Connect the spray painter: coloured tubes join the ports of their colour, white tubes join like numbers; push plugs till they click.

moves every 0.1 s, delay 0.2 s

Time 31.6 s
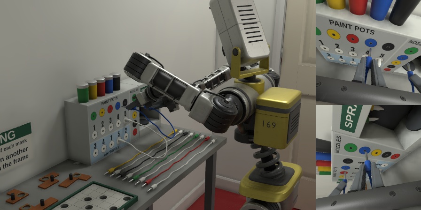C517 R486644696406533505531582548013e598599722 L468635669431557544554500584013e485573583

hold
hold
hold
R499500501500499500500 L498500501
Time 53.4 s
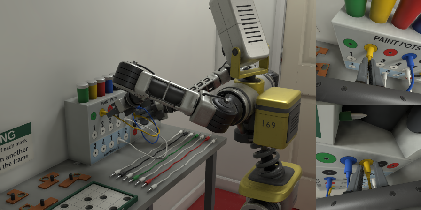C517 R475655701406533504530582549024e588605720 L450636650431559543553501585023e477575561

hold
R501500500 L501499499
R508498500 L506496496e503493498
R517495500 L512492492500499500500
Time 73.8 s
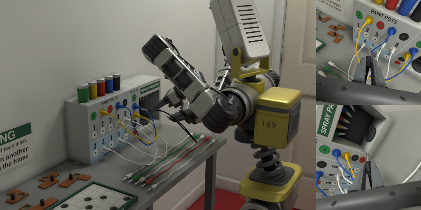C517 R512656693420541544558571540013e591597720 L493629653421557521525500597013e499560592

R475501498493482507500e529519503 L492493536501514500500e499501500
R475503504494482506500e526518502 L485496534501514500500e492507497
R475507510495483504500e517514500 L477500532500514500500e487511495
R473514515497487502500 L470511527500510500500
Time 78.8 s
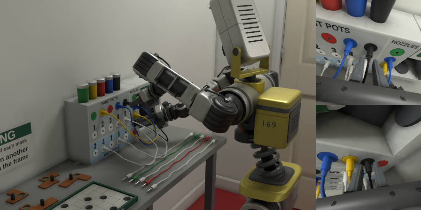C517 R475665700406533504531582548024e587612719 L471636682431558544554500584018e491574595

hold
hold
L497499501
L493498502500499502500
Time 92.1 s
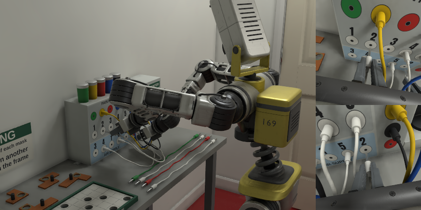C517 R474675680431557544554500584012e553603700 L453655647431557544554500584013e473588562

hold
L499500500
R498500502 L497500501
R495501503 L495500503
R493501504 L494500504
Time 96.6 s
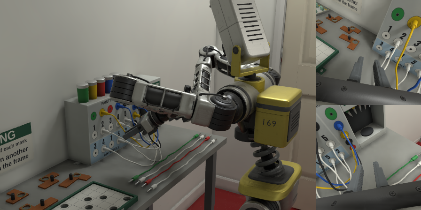C517 R518649677459557571588504547024e556585700 L468650621418557508510499600024e474587565

R528507527500519500500e506483499 L508508482501481500500e504501519
R527508525500519499500e507488501 L509509483501481500500e504499520
R527509524500519499500e508498506 L510510484500481499500e505499518
R526511523500519500500 L511510484500481499500e506500518
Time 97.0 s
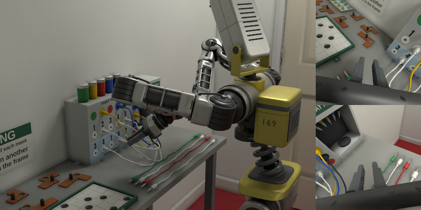C517 R530652689481557580598504521019e559578701 L472653613419557486482498598019e475588572

R526512522500519500500 L511511485500482500500e506501518
R526513519500519499500 L511512485499482500500e505502516
R525514517500519499500 L511513486499482500500e505503515
R522515516500519499500 L511514488500482500500e506503515
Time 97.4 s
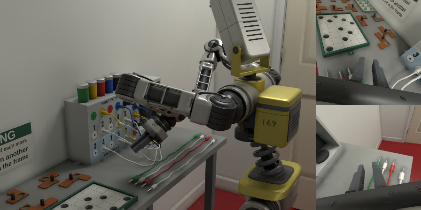C517 R543658699507557582599504489019e563582706 L477658606427557462453498588019e477588580

R520517515500519499500 L512515490500482499500e505503513
R516519513499518498500 L511517492500481499500e507504516
R512520512499518498500 L509519494500482499500e507506516
R507522509499517499500 L507521498499484499500
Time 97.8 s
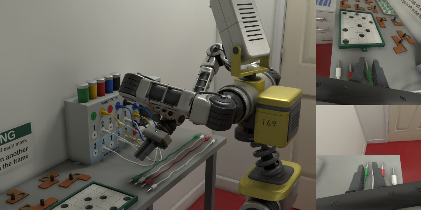C517 R550664705527557577594502465019e567588709 L482664602438557446433499574019e480590586

R503524506499514499500 L506522500499486499500
R499521503499509499500 L504521501500491499500
R499516501500505500500 L501516501500495500500
R499509500 L500509501
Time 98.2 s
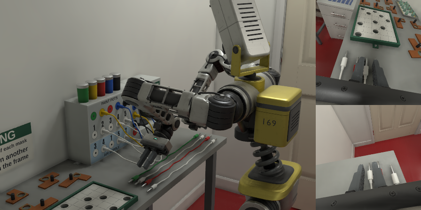C517 R552674708544558569585500447019e566596710 L484673602451557434420500560019e481597590

hold
hold
hold
L500500500
hold
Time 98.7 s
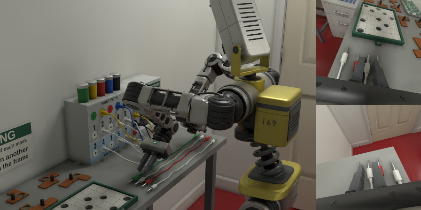C517 R552676708544558569584500445019e565597710 L484676602452557433419500558019e482599591

R500500499
hold
R500500499
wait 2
R498507501500499500500 L498508501500499500500
R497515502500498499500 L497516502500497500500
R498519501 L498519502
R499518501 L499517501
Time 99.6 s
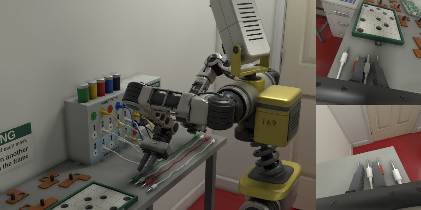C517 R551679708544557569585500447019e564599709 L484679602454557432418500557019e482601591

R500513500 L500513500
R500507500 L500508500
R500503500 L500503500
hold
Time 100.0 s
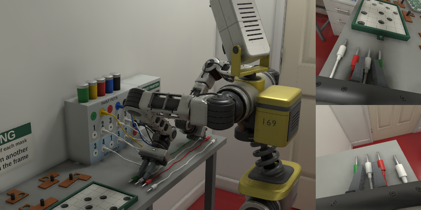C517 R551684708544557569585499447019e562603708 L483684603454557432417500556019e483606592

hold
R500500500500500500481 L500500500501500500481
hold
hold
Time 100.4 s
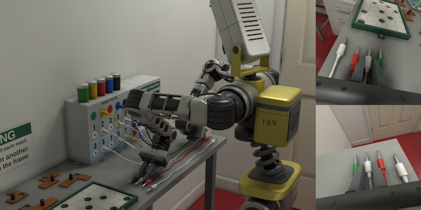C517 R551685708544557569585500447018e562604708 L483685603454557432417500556019e483606592

hold
hold
hold
R500487499500499501500 L500487500499501500500
R500473498500497501500 L501474500500503500500
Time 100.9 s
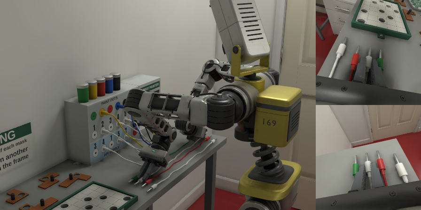C517 R551684708544557570585500447012e562604708 L483684603454557432417500556013e482605592

R502464495500491501500 L502465500501508500500
R504463492501486501500 L503463500500513501500e501467497
R503468489501483502500 L504469501500517501500e508463504
R501475487501481502500 L505476502501518502500
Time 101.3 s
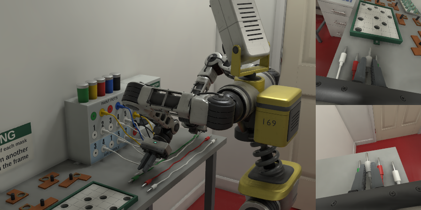C517 R551671706533558574591502458012e566594710 L484672603446558439424499565012e482595590

R497480485501481502500 L504481504502518502500
R494484482501481503500 L502485504502519501500
R489485478501481504500 L499486505502519501500
R484485474501481504500e480482481 L497486506502519501500
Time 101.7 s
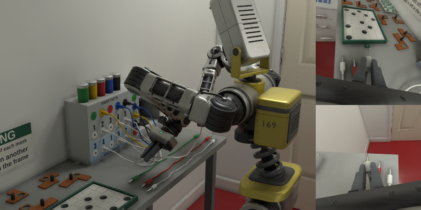C517 R551662699509558581599506485012e566588709 L486663604430558457445496584013e484584590

R478485468500481504500e473475470 L494486506502519501500
R474485464500481504500e471470462 L492486506502519501500
R469485460499482504500e475477464 L489486506503518501500
R465486458499482504500e479479463 L488487507503518501500e495485477
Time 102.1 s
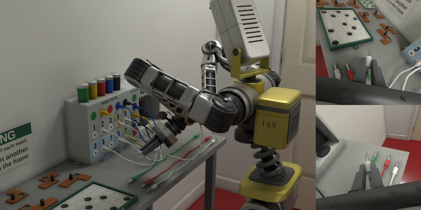C517 R542656686482557580598512513012e556578697 L483657607421557480471492595013e485576586

R462488457499481504500e482479462 L486488508503518501500e494487472
R459489457499481504500e486484467 L484490508503518500500e495487469
R457490458498482503500e490491475 L483491509503518500500e493492463
R456492459498482503500 L483492511503517500500e490499458
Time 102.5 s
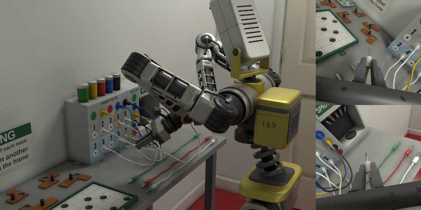C517 R524650665456556570589518542012e548570682 L477651610418557508500487599013e483570574

R455494461497482504500 L482493512503517500500e490505454
R453495463497482504500 L481494513503518499500e492508451
R450497466497482503500e494507495 L480496514503518499500e493512451
R448500471498482503500 L479497516503517500500e495515455
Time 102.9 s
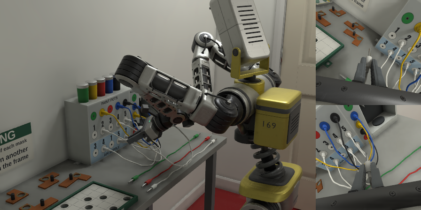C517 R507647651439556556577523560012e545569674 L470649615423557528522484596013e479571555

R446504482498483502500 L478498519502516500500e496520460
R446507495498485502500 L479499521501516500500e498521471
R450511512499488501500 L481501523500513500500e497518485
R455516526500491500500 L482503523499509500500e496516499
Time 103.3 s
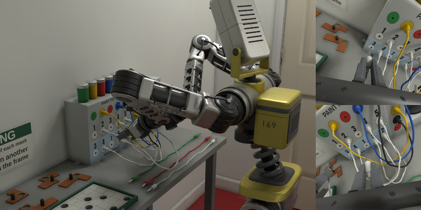C517 R482649642425555536557527577012e543573675 L460648624433556549547481586013e477579539

R462524532501495499500 L482506522499505501500e494516506
R469531530501498499500 L482508519499503501500e494516509
R478537522500499500500e494538513 L484510514e495518507
R486540514e496548516 L488510509e495518502
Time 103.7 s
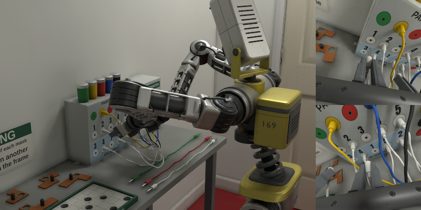C517 R467657653423555532552526581012e542581680 L453650632436556552553483583013e475585540

R492538510e497546511 L491510506
R493531508e498532504 L492508505
R493520506e500522503 L492505505
R493510505e501514503 L492502505
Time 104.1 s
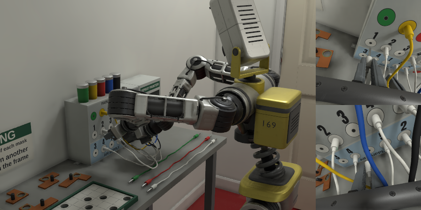C517 R462672657423555531552526581012e541598684 L448654635436556553553483583012e474591542

R496504504e501506502
Re500501500 L499500501
hold
R500500500
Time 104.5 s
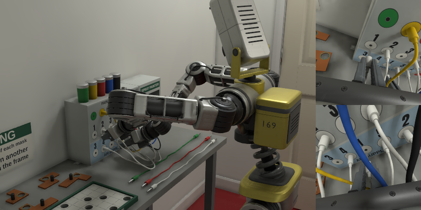C517 R460675658423555531552526581012e541601684 L446655636436556553553483583012e473591543

hold
R498501501 L498501501
R495501503 L496501503
R493501504 L494501505
R492500505 L492500505
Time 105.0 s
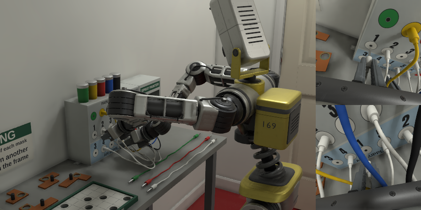C517 R459675659423555531552526581012e541602684 L445655637436556552553483583012e473592544

R490500506 L490500506
R488500507 L488500507
R487499510501501501500e500509501 L487499507e499500504
R487498512502502502500e502513503 L485498507500499501500e499500507
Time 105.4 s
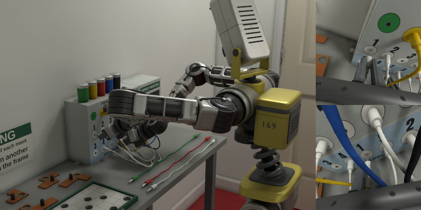C517 R456675661423556531552526581012e541602684 L442655639437557553553483583013e473592546

R485497515503502502500e500510501 L482498507501498502500e499500509
R486497516503502502500 L482497506501498503500
R484497517503502503500 L479497507
R484498517 L479498508
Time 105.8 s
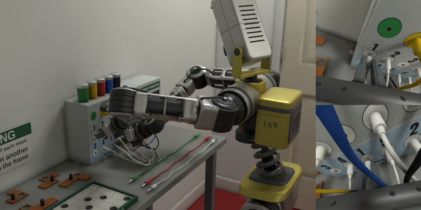C517 R453675663423555533553525581012e541606684 L439655641437557552553483583013e473591548

R484497517 L479498507501497504500
R485497518503502502500 L480498507
R484497518 L479497507
hold
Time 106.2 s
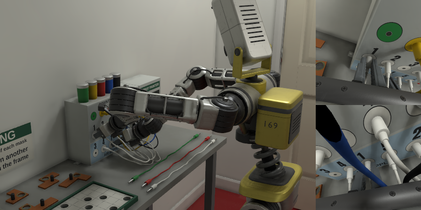C517 R452675664423554533553525581013e541607683 L438655642437557552553483583013e473591550

hold
hold
R492499509501501501500 L490499503501499502500
R500500501500500500500 L499500499501500500500
R501500500 L501500499500500500500
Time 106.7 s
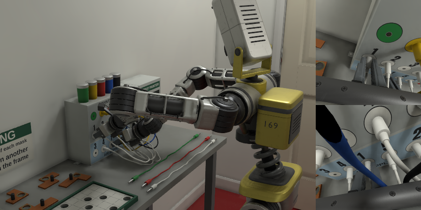C517 R452675664423555533553524582013e541606684 L437655642437558552553484583013e473591550

R501500500500500500511 L501500499500500500511
hold
hold
R500500500
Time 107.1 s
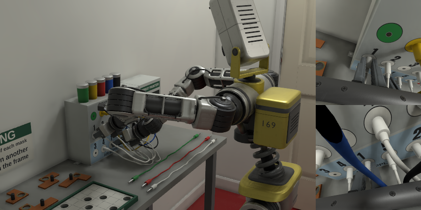C517 R452675664423555533552524582023e541606684 L437655642437558552553483583013e473591549

hold
L501500499
R501500499 L501499499
R506496496 L505496497
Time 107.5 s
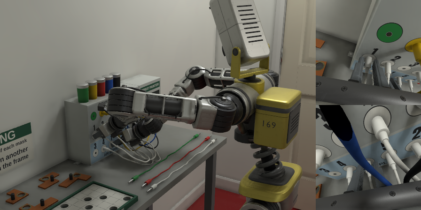C517 R452675664423555533553524582023e541606684 L438655642437558552553483583024e473591549

R513491492500501500500 L509493492500499500500
R520486486 L513490489500498501500
R525483481499502499500 L515489487501498501500
R528480478499503499500e500482499 L515489486501497500500
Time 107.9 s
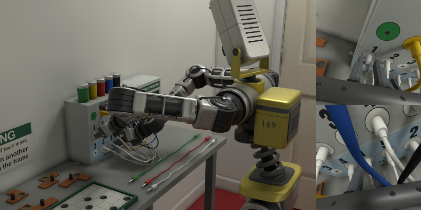C517 R456673661423555534553524581023e542603686 L440653639436558551552483584024e473590546

R531479477500504500500e498482495 L515490486500496500500
R536477476500505500500 L516491485500494500500
R541475477500507499500 L517491482500492501500e502494495
R546474483500509499500 L519495480500490500500e501494499
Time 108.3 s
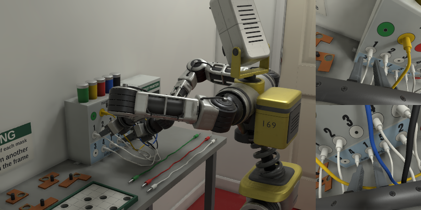C517 R468664652425555537557525578023e542596685 L447649634434557549548483586024e474588541

R549475490500511499500 L520498479499488500500
R551477502501514499500 L520502478498485500500
R553481511502516498500e502485497 L521505476498483501500
R553486520502518498500e504474496 L521507475498482501500
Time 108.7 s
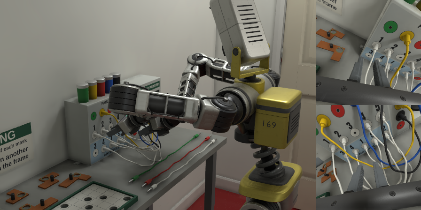C517 R488653646432556547567524570023e542591684 L455647625427557537534484593024e474586543

R552491527502519498500e507465496 L521508474498481500500
R550497532502519497500e509465495 L521508475498481500500
R548502534501519497496e510468494 L521508476498481500495
R546506535501520497500e509471492 L520508476498480500500e499507528
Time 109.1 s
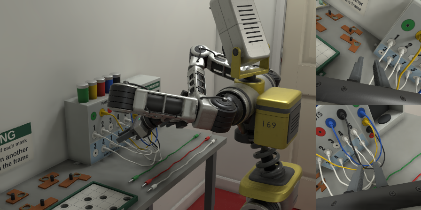C517 R513648657449556565585520549023e545578682 L466650613419557512505486599024e473589552

R545508535501521497500e508476492 L521508477497480500500e502501530
R544510533501521496500e507489500 L521509478497481499500e504496532
R543511531501520496500e506502511 L521509479497481499500e506495530
R541513528500520496500e505509517 L521510480498480499500e507499527
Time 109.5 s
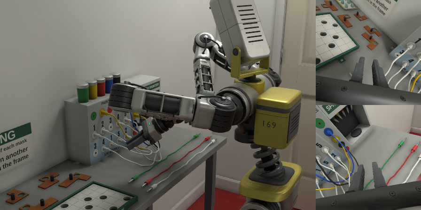C517 R529650670469556576595517526019e548569680 L473653604419557490481489598019e474590564

R540514525500520496500 L521511482498480499500e506501526
R537514523500520496500 L521512482498481499500e506503523
R535514522500519495500 L521513484497482499500e505504521
R532516520499519495500 L520514486497482498500e505505518
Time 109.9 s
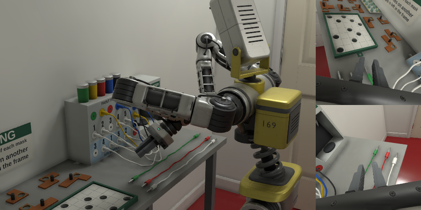C517 R547655682495557582599511498019e551573688 L482657596426557466454493588019e476590575

R528517518499519496500 L518515488498481498500e504504514
R522519515499519496500e511521523 L516517490499481498500e506505514
R516520513499519497500 L515519493499482498500e506505515
R510523510499517497500 L512521497499485498500e506505515
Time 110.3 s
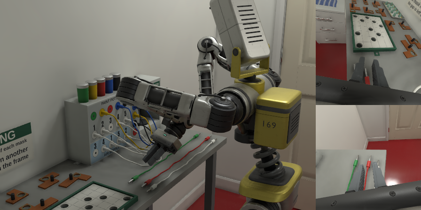C517 R560663691525557578594504467019e555580697 L491664590441557443429497570019e478592582

R504524507499515498500 L508522499499487498500e507506515
R500521504499510498500 L504520501499491499500
R498517502499505499500 L502517501500495499500
R498509500 L501509501
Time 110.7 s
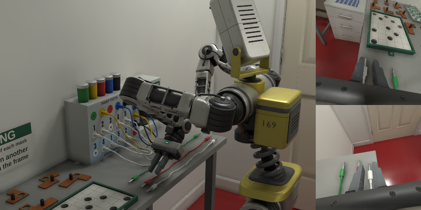C517 R563672694542557570586501448019e556588701 L495672589453557432417500556019e481595588

L500503500
L500500500500500500500
R500500500500500500500
R500501500 L500501500
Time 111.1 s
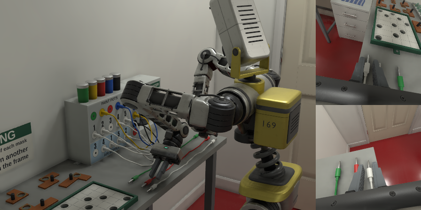C517 R563675694544557569584500446019e556590701 L495676589456558431416500554019e481597588

R499508501500499500500 L499508501
R497515501500498500500 L497515502500501500500
R498519501 L498518501
R499518500e499519502 L500518500
R500513500e503517505 L500513500
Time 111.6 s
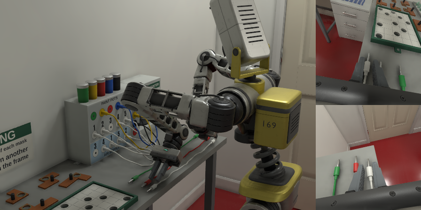C517 R562680694543557570585500448019e554594700 L495680589455557431416500555019e481601590

R500507500e505512506 L500507500
R500503500 L500503500
hold
R500500500
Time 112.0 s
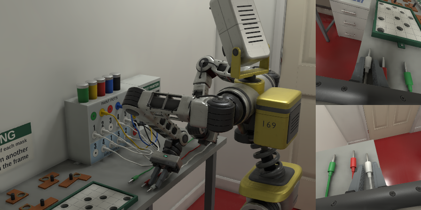C517 R562684695543557570585500448019e555600702 L495685589455557431416500555019e481604590

R500500500500500500481 L500500500500500500481
hold
hold
hold
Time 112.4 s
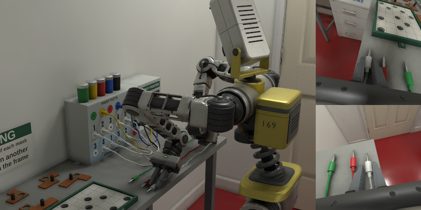C517 R562685695543557570585500448014e555600702 L495685589455557431416500555013e481604590

hold
hold
R500487500500499500500 L500487500500501500500
R500474499500497500500 L500473500500503500500
R499464497500492501500 L500465501500509501500
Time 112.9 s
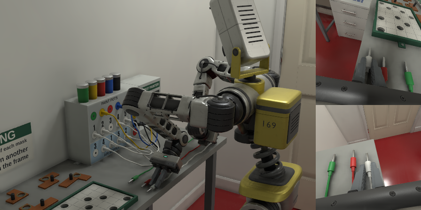C517 R562683695543557570585500448013e556599702 L495683589455557432417500555013e481603590

R498463494500487500500 L499464501500515501500
R496468493500484500500 L498469503500518501500e505472501
R494476492501483500500 L498477505500519500500e506475503
R490481490501482501500 L496483507500520500500e508477505
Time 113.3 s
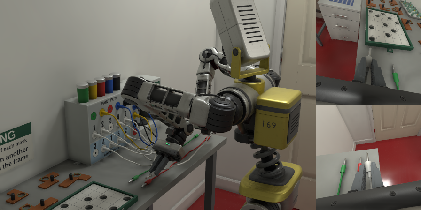C517 R561668692530558576593500463013e557587702 L494668590442558442429499570013e482591589

R487484487500481501500 L494485508500519500500e512472506
R481484484500480501500 L491486509500519500500e512473503
R476484482500481501500e488483478 L488486511500519500500
R469484478500481502500e486474470 L483488511500519500500
